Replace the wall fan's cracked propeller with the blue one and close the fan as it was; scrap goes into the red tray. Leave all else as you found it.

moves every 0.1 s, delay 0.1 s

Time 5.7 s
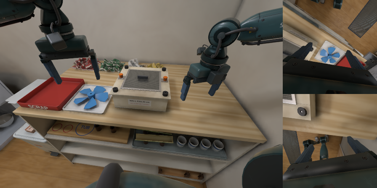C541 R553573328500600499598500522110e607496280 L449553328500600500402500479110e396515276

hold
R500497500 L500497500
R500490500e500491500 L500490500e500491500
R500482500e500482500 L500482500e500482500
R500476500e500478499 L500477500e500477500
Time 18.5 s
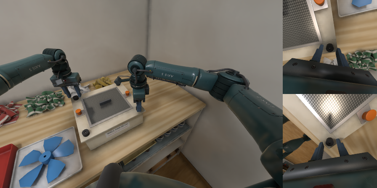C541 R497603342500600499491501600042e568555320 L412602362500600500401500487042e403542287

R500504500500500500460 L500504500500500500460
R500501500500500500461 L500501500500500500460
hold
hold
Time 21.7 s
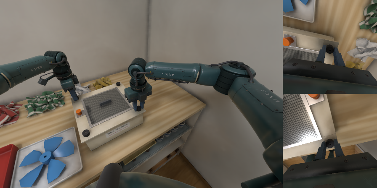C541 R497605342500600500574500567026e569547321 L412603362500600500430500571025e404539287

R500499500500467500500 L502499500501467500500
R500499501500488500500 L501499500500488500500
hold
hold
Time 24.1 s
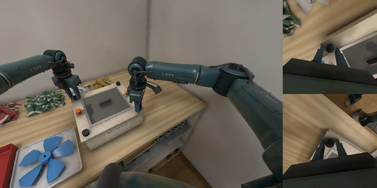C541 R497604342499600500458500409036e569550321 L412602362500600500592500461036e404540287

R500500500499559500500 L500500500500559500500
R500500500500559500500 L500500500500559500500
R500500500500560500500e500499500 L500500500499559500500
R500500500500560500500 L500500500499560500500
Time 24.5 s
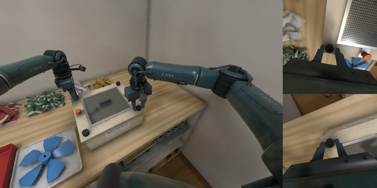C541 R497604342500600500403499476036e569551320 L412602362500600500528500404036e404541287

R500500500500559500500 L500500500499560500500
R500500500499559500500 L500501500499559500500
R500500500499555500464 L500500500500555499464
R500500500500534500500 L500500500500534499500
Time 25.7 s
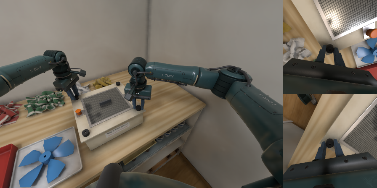C541 R497604342500600499400500493026e569551320 L412602362500600500510500401026e404542287

R500499500501441500500 L499500499500440500500
R500499500501441500500 L499500499500440501500e499496499
R500499500501440500500 L499500499500440501500
R500499500501440500500 L500500498500440501500
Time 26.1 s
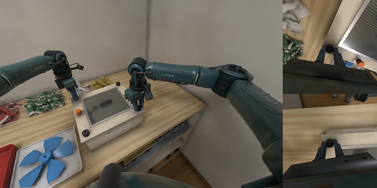C541 R497605342500600500443499418026e569550320 L412603362500600500584500446026e404541287

R500499500501441500500 L500500498500440501500
R500499501501441500500 L500500498500441501500
R500499501501441500500 L500500498500441501500
R500499501501441500500 L500500498500440501500
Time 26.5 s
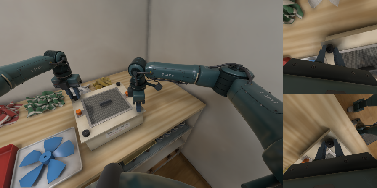C541 R497605342500600499528499404026e569549321 L412603362500600500595500531026e404541287

R500499501501441500500 L500500498500440500500
R500499501501440500500 L500500498500440500500
R500499501501440501500 L500500498500440500500e502496501
R500499501501441501500 L500500498500441500500
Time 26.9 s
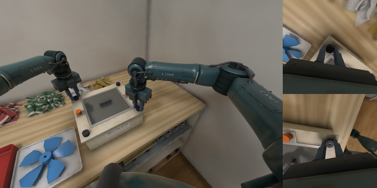C541 R497604342500600499593500462026e569548321 L412603362500600500535500594026e404540287

R500499501501441501500 L500500499500441500500
R500499501501441501500 L500500499500440500500
R500499501501441501500 L500500499500440500500
R500499501501441501500 L500500499501440500500
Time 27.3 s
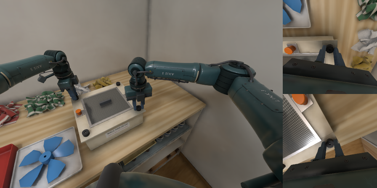C541 R497604342500600499588500548026e569547321 L412602362500600500449500586026e405539288

R500499501501445500500 L500500499501444500500
R499499501501465500500 L500500499500465500500
L500500499500487500500
hold
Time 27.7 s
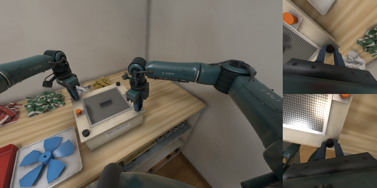C541 R497604342500600499551501586026e569547321 L412602362500600500412500548026e404539287

hold
R500499501501500500510 L500500499500500501510
hold
R500500500500500500500 L500499500500500500500
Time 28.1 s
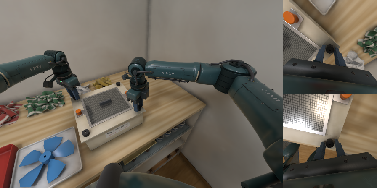C541 R497604342500600500551500586036e569547321 L412603362500600500412500548036e404539287

hold
R499500500500504500500 L500500500500504500500
R499500500500525500500 L500500500500525500500
R500500500500547500500 L500500500500547500500
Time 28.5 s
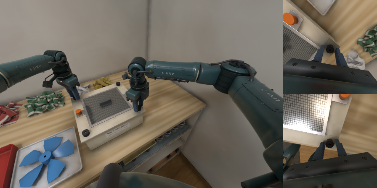C541 R497604342500600500564500577036e569547321 L412602362500600500421500561036e404539287

R500500500500557500500 L500500500499557500500
R500500499500559500500 L500500500499559500500
R500501499499560501500e501499500 L500500500500560500500
R501500500499560501500 L499501500500560500500
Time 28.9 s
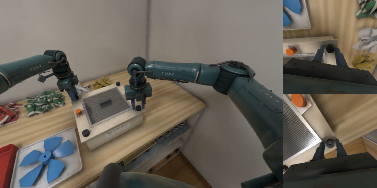C541 R497604342500600500600500500036e569547321 L412602362500600500496500600036e404540287

R501500501500559500500 L500500500499559500500
R500500500500559500500 L501500501499559500500
R500500500500559500500 L500500501500559500500
R500500500499559500500 L500500500500559500500
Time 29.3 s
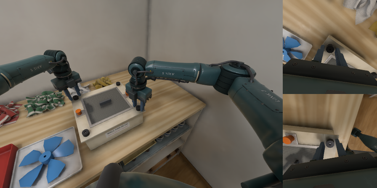C541 R497604342500600500563500422036e569548321 L412602362500600500575500566036e404540287

R499500500499559500500 L500500500500559500500
R500500500500559500500 L500500500499559500500
R500500500500559500500 L500500500499559500500
R500500500500559500500 L500500500499559500500
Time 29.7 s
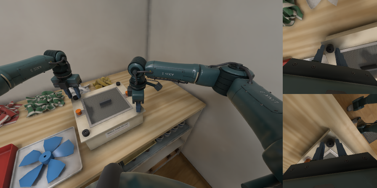C541 R497604342500600500479499402036e569549321 L412602362500600500599500483036e404541287

R500500500500560500500 L500500500499560499500
R500500500500560500500 L500500500500560499500
R500500500500559500500 L500500500500559500500
R500500500500559500500e499502500 L500500500500559500500e500497500
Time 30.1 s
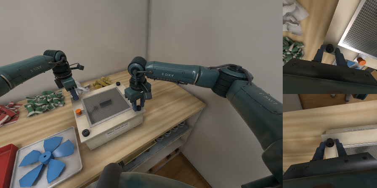C541 R497604342500600500411500455036e569551320 L412602362500600500548500412036e404542287

R500500500500559500500 L500500500499559500500
R500500500500559501500 L500500500499559500500
R500500499500559501500 L500500500499559500500
R500500500499555500464 L500500500500555500464
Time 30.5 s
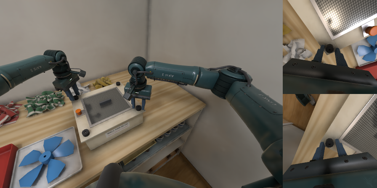C541 R497604342499600500409499542036e569552320 L412602362500600500462500408036e404541287

R500500500499535500500 L500500500500535500500
hold
hold
R500500500500496500500 L500500499499496500500
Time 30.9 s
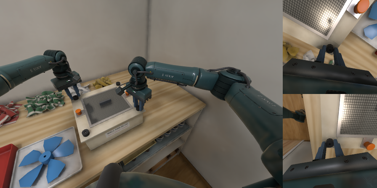C541 R497604342500600499426500567025e569553320 L412602362500600500435500424026e404541287

R500500500500475500500 L500500499500475500500
R500500500501453500500 L500500499500453500500
R500500500501443500500 L500500499500443500500
R500500500501441500500 L500500499500440500500
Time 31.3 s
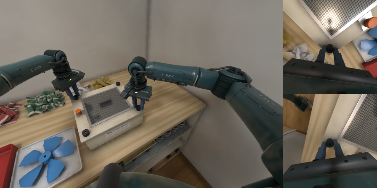C541 R497604342500600499401500515025e569552320 L412602362500600500488500401026e404541287

R500500500501441500500 L500500499501440500500
R500500500501441500500 L500500499501440500500
R500500500501441500500 L500500499501440500500
R500500500501440500500 L500500499500440500500
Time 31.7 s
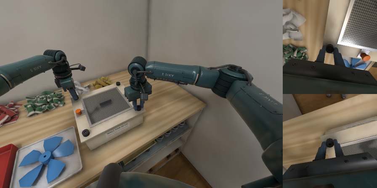C541 R497604342500600500426499433025e569550320 L412602362500600500570500428026e404541287

R500500500501440500500 L500500499500440501500
R500500500501441500500 L500500499500440501500
R500500500501441500500e501499500 L500500499500440501500e500495500
R500500501501441500500e499493501 L500500499500440501500
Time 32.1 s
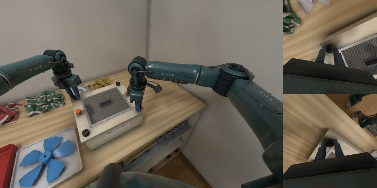C541 R497604342499600499506499400025e569550321 L412602362501600500600499509026e404540287

R500500501501441500500 L500500499500440501500
R500500501501440500500 L500500499500440501500
R500500501501440500500 L500500499500440500500
R500500501501441500500 L500500499500440500500
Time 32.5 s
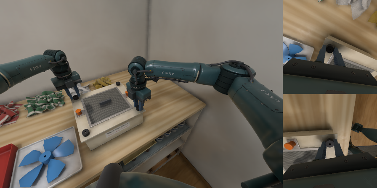C541 R497603342500600499582499443025e569547321 L412602362500600500555500583026e404540287

R500500501501441501500 L500500499500440500500
R500500501501441501500 L500500499500440500500
R500500501501441501500 L500500499500440500500
R500500501501441501500 L500500499500440500500
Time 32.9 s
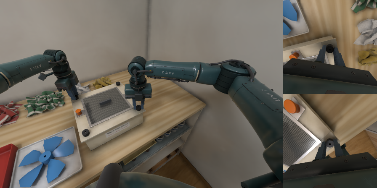C541 R497603342500600499596500528025e569547321 L412602362500600500470500595026e404539287

R500500501501441501500 L500500499500440500500
R499500501501444501500 L500500499500444501500
R499500501501465501500 L500500499500465501500
L500500499500487501500
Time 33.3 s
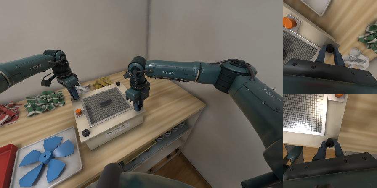C541 R497603342500600499552501585025e569546321 L412602362500600500413500550026e405539288

hold
L500500499500499500500
R499500501500500500511 L500500499500500500511
hold
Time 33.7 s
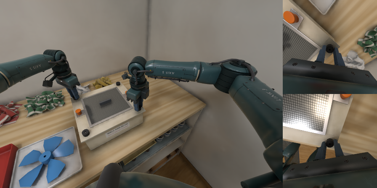C541 R497603342500600499551501586027e569546321 L412602362501600500412500548027e404539287

hold
hold
R500500500501504501500 L500499500500504500500
R500500500500525501500 L500500500500524500500
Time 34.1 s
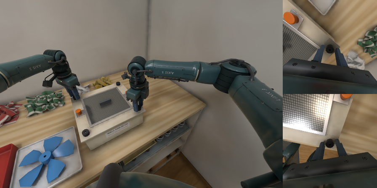C541 R497603342500600500553500585036e569546321 L412602362500600500414500550037e404539287

R500500500500547500500 L500500500500546500500
R500500500500557500500 L500500500500557500500
R500500499499559500500 L500500500500559500500
R501500499499559500500 L500500500499559500500
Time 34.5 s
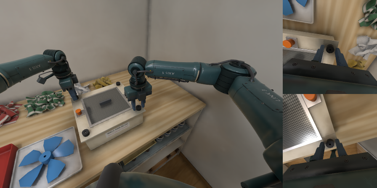C541 R497603342500600500597500522036e569547321 L412602362500600500474500597037e404539287

R500500500500559500500 L500500500499559500500
R500500500500559500500e500499500 L500500501500559500500e500498499
R500500500500559500500 L500500500500559500500
R500500500500559500500 L500500500500559500500
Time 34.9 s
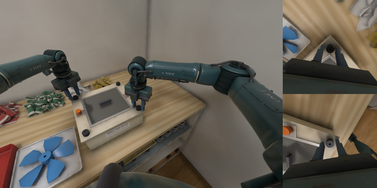C541 R497604342500600500579500438036e569548321 L412602362500600500559500581037e404539287

R500500500500559501500 L500501500499559500500
R500500500500559501500 L500500500499559500500
R500500500499559500500 L500500500500560500500
R500500500499559500500 L499500500500560500500
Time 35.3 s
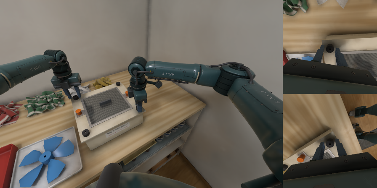C541 R497604342500600500502500400036e569549321 L412602362500600500600500505037e404540287

R499500500500559500500 L500500500499559500500
R500500500500559500500 L501500500499559500500
R500500500500560500500 L500500500499559499500
R500500500500560500500e500500500 L499500500499559499500
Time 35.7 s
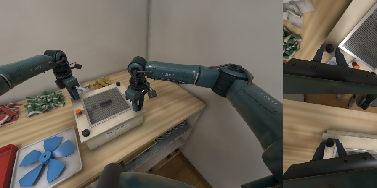C541 R497604342500600500423500436036e569551320 L412602362500600500567500425037e404541287

R500500500500555500464 L500500500500555500464
R500500500500534500500 L501500500500534500500
R500500500500512500500 L500500500500512500500
R500500500
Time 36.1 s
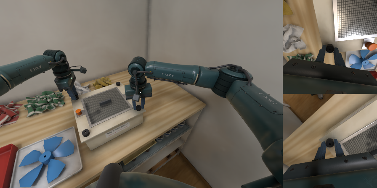C541 R497604342500600500401500484026e569551320 L412602362500600500520500402026e404541287

R500500500500496500500 L501500499500496500500
R500500500500475500500 L501500499500475500500
R500499500500453500500 L501500499500453500500
R500499500500443500500 L501499499500442500500
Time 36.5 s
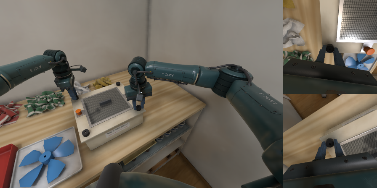C541 R497604342500600500413500450026e569550320 L412602362500600500552500415026e404541287

R500499500500441500500 L500499500501440500500
R500499500500441500500 L500499500501440500500
R500498500500441500500e500499500 L500499500501440500500e500495500
R500498500501441500500 L500499500501440501500
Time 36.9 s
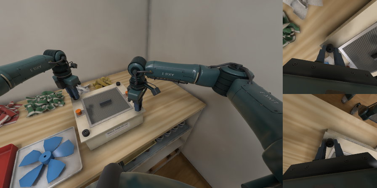C541 R497604342500600499484499401026e569549321 L412602362501600500599499488026e404540287

R500498500501441500500 L500498500501440501500
R500498500501440500500 L499498500501441501500
R500498500501440500500 L499498500500441501500
R500497501501441500500 L499498500500441501500
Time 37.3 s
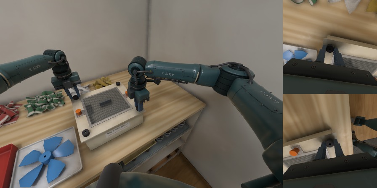C541 R497604341500600499567500426026e569549321 L413602362500600500572500570026e404540287

R500497501501441500500 L499498500500441501500
R500497501501441500500 L499497500500440501500
R500497501501441500500 L499497499500440501500
R500496501501441501500 L499497499501441501500
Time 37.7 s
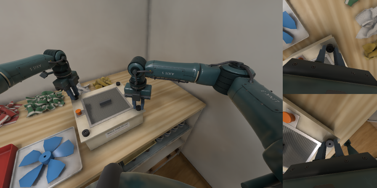C541 R497603341500600499600500506026e569548321 L413602362500600500491500600026e404539287

R500496501501441501500 L499497499500441501500
R500496501501441501500 L499497499500440500500
R500496501501445501500 L499496499500444500500
R500499500501465500500 L499498499500466500500
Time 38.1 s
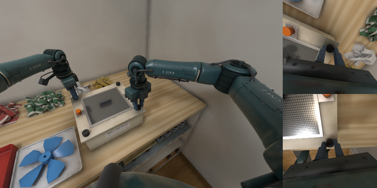C541 R497602342499600500560501580026e569547321 L412601362501600500418500557026e404539287

L499501499500488501500
hold
hold
R500499500 L499499499
R500496500 L499496499
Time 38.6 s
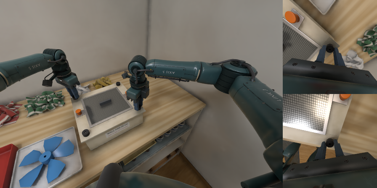C541 R497602342499600500551500586026e569546321 L412601362500600501412500548026e404538287

R499490500e498491501 L500490499
R499484500 L500485499
R500479499 L500480499
R501476500 L500477500
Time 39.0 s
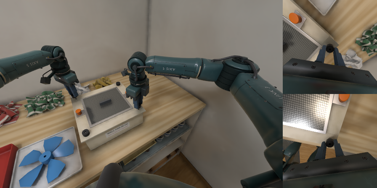C541 R497597342499600500551500586026e569542321 L412596362500600500412500548026e404535287

R501480500 L501480501
R500486500 L501487500
R500493500 L500494500
hold
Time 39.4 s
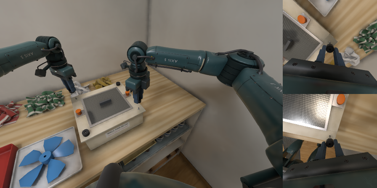C541 R497590342499600500551500586026e569539321 L412588362500600500412500548026e404532287

hold
hold
hold
R503501503500507500500 L496501498500506500500
R508502507500517500500 L491502496499515500500e495497495
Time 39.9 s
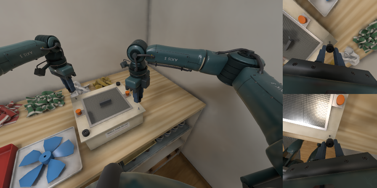C541 R497589342500600500555500584026e570539321 L412589361500600500414500551026e403532286

R514503512500530500500 L483503493499526499500
R520503516500541500500 L478503490500536499500
R523504519499548500500 L474505487500542500500
R524504520499550500500 L472505487500544500500
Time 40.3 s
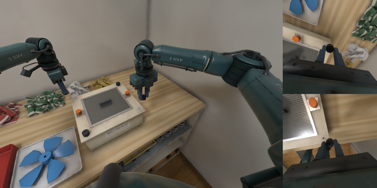C541 R505591349500600500591501540026e575540320 L403590357500600500449500586026e397533282

R524504520500551500500 L472506487499545500500
R524504519500552500500 L473506487499545500500
R524505519500552500500 L474507488500545500500
R522506518500551500500 L477509490500545500500
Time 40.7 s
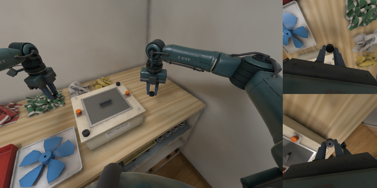C541 R516593357500600499593500464026e580542318 L391593352500600500514500599026e390535277

R517511515500551500500 L484515493500545500500
R511517510500552500500 L490520496500545500500
R506524505500552500500 L495525498500545500500
R502528502500552500500e501509499 L499528499499545500500
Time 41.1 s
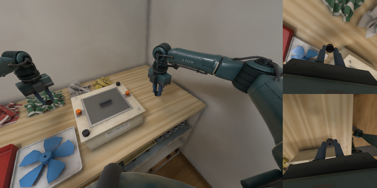C541 R521600362499600500541500409026e582545317 L385602350500600500573500568026e388539275

R501529500500552500500 L501529500500545500500
R500529500500551500500 L501530500500544500500
R499533500500545500500 L500533500500537500500
R499537500500537500500 L500536500500528500500
